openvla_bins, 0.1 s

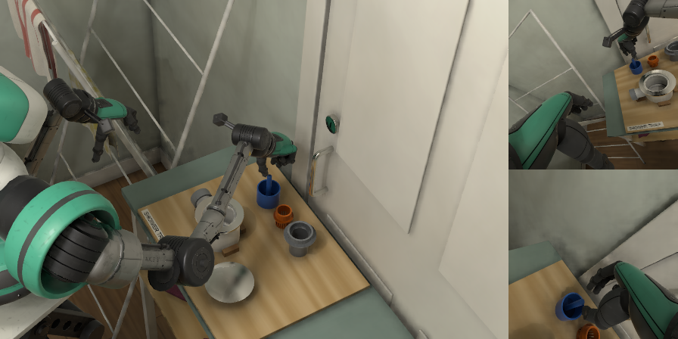R 40 -7 2019, -3 67 74, 62 -57 54, 28, tips 15 26 124, 24 68 126, 7 68 125, -10 40 66, -22 39 60. L -302 -59 1847, -3 68 74, -64 56 -53, 96, tips 15 12 123, 21 -106 124, 4 -106 125, -13 -107 122, -28 -104 102. Base. Camera 1621, 3 -68 -74

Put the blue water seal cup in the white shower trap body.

128 133 133 128 129 127 74 128 128 128 128 128 128 128 128 128 128 128 128 128 128 128 128 128 128 128 128 128 255 128 128 128 128 128 128 128 128 128 128 128 128 128 128 128 128 128 128
